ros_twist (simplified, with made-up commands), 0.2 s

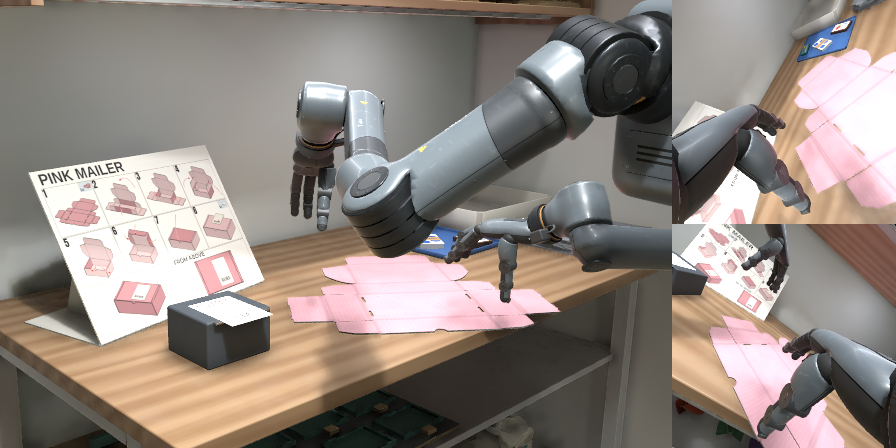R 417 108 896, 34 15 -93, 89 26 37, 96, tips 17 -13 122, 29 106 123, 6 107 125, -18 107 121. L 587 330 981, -3 6 -100, -94 33 4, 96, tips 17 13 122, 29 -106 123, 6 -107 125, -18 -107 121. Base. Camera -636 923 1292, 87 -44 -23, -45 -89 1

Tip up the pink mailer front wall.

right_twist: {linear: {x: -0.001, y: 0.000, z: -0.036}, angular: {x: 0.00, y: 0.00, z: 0.00}}
right_gripper: {position: 0.096}
right_thumb: {thumb_x: 0.000, thumb_y: 0.000, thumb_z: 0.000}
right_index: {index_x: 0.000, index_y: 0.000, index_z: 0.000}
right_middle: {middle_x: 0.000, middle_y: 0.000, middle_z: 0.000}
right_ring: {ring_x: 0.000, ring_y: 0.000, ring_z: 0.000}
left_twist: {linear: {x: 0.101, y: -0.015, z: -0.190}, angular: {x: 0.07, y: 0.03, z: -0.37}}
left_gripper: {position: 0.096}
left_thumb: {thumb_x: 0.000, thumb_y: 0.000, thumb_z: 0.000}
left_index: {index_x: 0.000, index_y: 0.000, index_z: 0.000}
left_middle: {middle_x: 0.000, middle_y: 0.000, middle_z: 0.000}
left_ring: {ring_x: 0.000, ring_y: 0.000, ring_z: 0.000}
cmd_vel: {linear: {x: 0.000, y: 0.000}, angular: {z: 0.00}}
